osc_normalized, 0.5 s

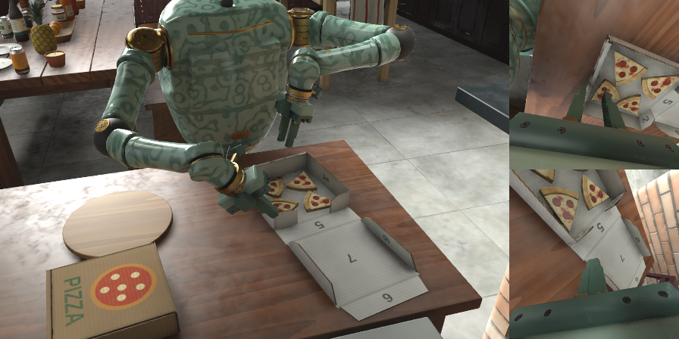R 612 -109 95, 9 65 -75, 39 67 63, 0. L 359 55 117, 0 -27 -96, 99 12 -4, 28. Base. Camera 1359 -466 718, -78 33 -53, 41 91 -3

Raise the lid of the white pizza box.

[0.110, -0.060, -0.065, 0.197, 0.306, -0.402, 1.00, 0.004, -0.125, -0.038, -0.057, -0.002, -0.052, 0.49, 0.000, 0.000, 0.000]
